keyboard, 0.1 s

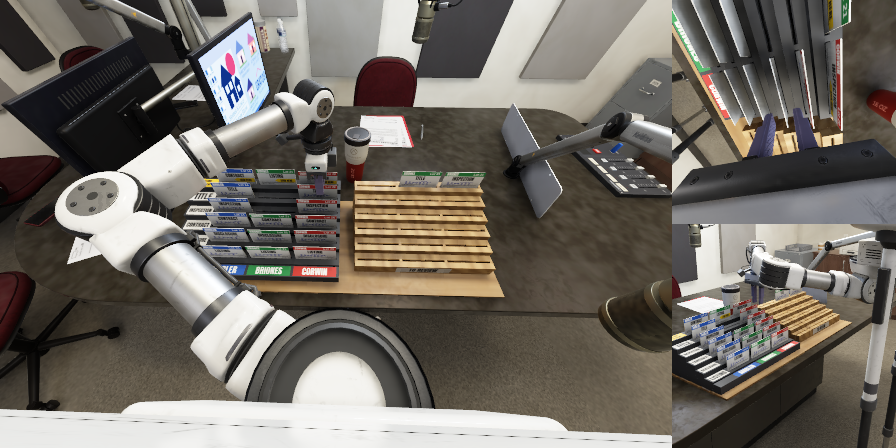R -43 425 461, 1 100 1, 3 -1 100, 26. Base. Head 2 52. Camera 633, 0 79 61, 100 0 0

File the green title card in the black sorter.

> d22 r4 w5
